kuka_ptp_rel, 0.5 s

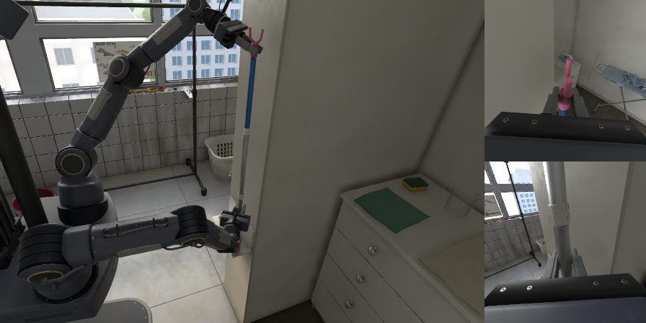R joints -5 90 7 63 -72 -49 16, 639 160 839, 44 89 -8, 90 -45 -1, 19. L joints -1 33 38 24 -12 72 -30, 636 140 1476, 68 -63 -38, -68 -73 0, 21. Torso joints 540. Base. Camera 344 -795 1715, 24 80 -55, 97 -24 7

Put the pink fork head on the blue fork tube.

R: PTP_REL {A1 -1.48, A2 3.35, A3 -6.18, A4 -12.47, A5 -15.65, A6 -8.90, A7 18.14}
R: GRIP(11.3)
L: PTP_REL {A1 -3.16, A2 4.73, A3 0.69, A4 -10.63, A5 0.37, A6 7.93, A7 -4.05}
L: GRIP(11.3)
